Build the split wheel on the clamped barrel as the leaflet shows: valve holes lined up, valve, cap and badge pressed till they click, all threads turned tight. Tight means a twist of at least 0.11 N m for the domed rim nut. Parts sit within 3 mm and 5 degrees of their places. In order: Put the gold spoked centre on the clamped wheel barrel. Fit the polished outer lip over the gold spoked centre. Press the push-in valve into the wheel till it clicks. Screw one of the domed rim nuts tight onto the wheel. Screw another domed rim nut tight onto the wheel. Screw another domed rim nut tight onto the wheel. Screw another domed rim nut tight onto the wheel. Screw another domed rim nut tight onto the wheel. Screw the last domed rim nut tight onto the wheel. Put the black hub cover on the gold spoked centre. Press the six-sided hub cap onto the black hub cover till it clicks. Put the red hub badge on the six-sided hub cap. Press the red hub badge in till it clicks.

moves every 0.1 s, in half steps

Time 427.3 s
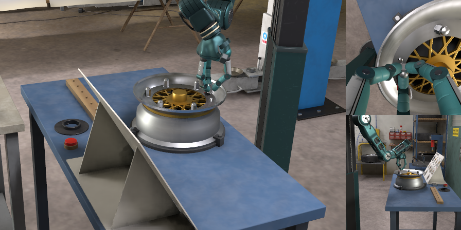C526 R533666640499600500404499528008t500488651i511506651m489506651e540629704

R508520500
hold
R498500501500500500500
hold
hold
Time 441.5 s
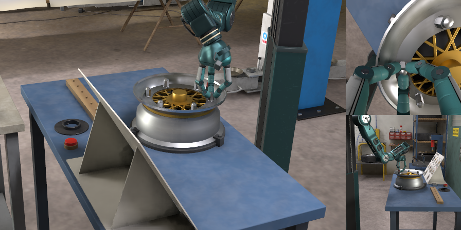C526 R534670641500600500417500556012t500486652i512507652m488507652e542633709

R502506499502626499500i490494495
R502506501500626500500t500507497i489494495m510494495
R502504501498618501500t500506498i492495496m508495496
R502494499498576501500t500502499i497498499m503498499
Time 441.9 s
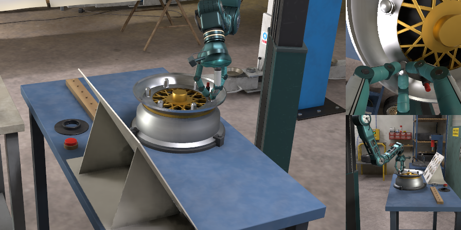C526 R534670641500600501488500599011t500486652i511507652m488507651e549637717

R502486499498524501500t500499500i501500500m499500500
R502484499500460500500i501501500m499501500
R500488500500410500500t500498500i501501499m498501500
R498496501500384500500t500497500i502501499m497502500
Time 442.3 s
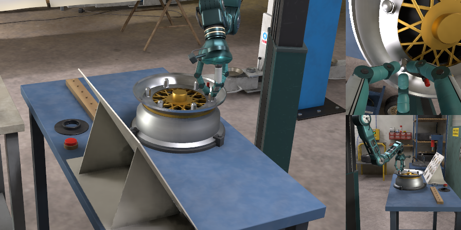C526 R535668641500600501469499595014t500485652i513508652m487507652e547637715

R498500499498378501500t500502501i498499501m501499501
R498512499500376500500t500504499i495497498m505497498
R499522498499392498500t500514493i482490490m517490490
R499518498499474498500t500501500i499499500m501500500
